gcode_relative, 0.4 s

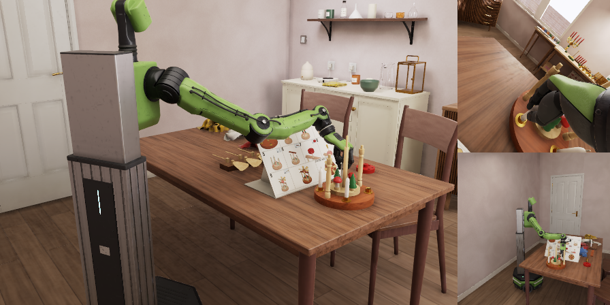R 444 -692 95, -4 -5 -100, -24 -97 5, 5, tips 15 36 124, 24 54 125, 6 58 124, -10 43 56. Base. Camera -1212 -1057 672, 85 44 -30, 46 -89 -2

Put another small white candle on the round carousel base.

G91 G1 X0.0 Y0.0 Z0.0 A0.0 B0.0 C0.0 S5.6
M100 (thumb) -0.9 -11.5 2.9
M100 (index) 0.8 5.4 0.9
M100 (middle) 0.2 6.7 3.1
